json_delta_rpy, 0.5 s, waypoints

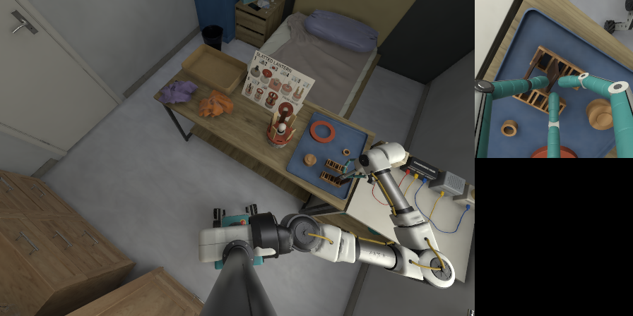R 269 -607 924, 0 0 -100, 57 82 0, 16, tips 0 -15 199, 12 7 199, -13 7 198. Base. Camera 70 -17 1835, 36 -3 -93, -10 -100 -1

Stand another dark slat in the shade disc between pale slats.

{"arm": {"position": {"x": 0.7, "y": 0.7, "z": -15.8}, "rotation": {"roll": 0.0, "pitch": -0.1, "yaw": 0.0}, "grip": 0.11, "thumb": {"thumb_x": 0.0, "thumb_y": -1.6, "thumb_z": 1.0}, "index": {"index_x": 1.5, "index_y": 1.0, "index_z": 1.0}, "middle": {"middle_x": -1.8, "middle_y": 0.7, "middle_z": 1.0}}, "base": {"forward": 0.0, "left": 0.1, "turn_left": 0.0}}
